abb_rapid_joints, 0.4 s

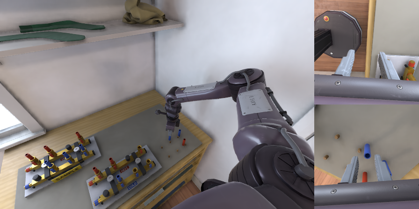R joints 90 59 -122 85 -58 3 77, 474 -395 101, 0 0 -100, 64 -77 0, 30. L joints 100 55 -121 135 -69 -12 74, 308 196 184, 0 0 -100, 100 -4 0, 46. Torso joints 856. Base. Camera 125 -49 764, 61 -43 -67, -57 -82 0
T_ROB_R: MoveAbsJ [90.3,59.1,-122.3,84.8,-57.9,2.8,76.7], vmax, fine, tool0;
T_ROB_R: g_MoveTo 30.2;
T_ROB_L: MoveAbsJ [100.3,55.0,-121.3,135.0,-69.1,-11.7,74.0], vmax, fine, tool0;
T_ROB_L: g_MoveTo 45.6;
Set_torso [855.8];
Set_base [0.0,0.0,0.0];

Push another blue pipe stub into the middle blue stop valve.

T_ROB_R: MoveAbsJ [89.6,58.7,-122.3,84.3,-57.4,2.7,76.7], vmax, fine, tool0;
